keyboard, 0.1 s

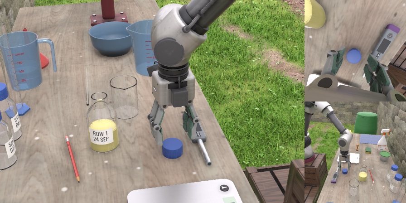R 31 549 772, 0 100 1, 96 0 29, 64. Camera 608, -2 52 85, 100 3 0

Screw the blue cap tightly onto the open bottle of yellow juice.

> f9 s1
